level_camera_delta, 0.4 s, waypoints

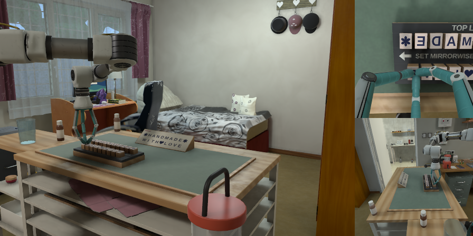R -409 324 1270, 0 100 0, 42 0 -91, 3, tips 0 -7 200, 8 5 199, -3 7 199. Base. Camera 398, 0 17 99, 100 0 0

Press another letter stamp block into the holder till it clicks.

R500520498500500500499t500499501i499499500m500499500 B500500500
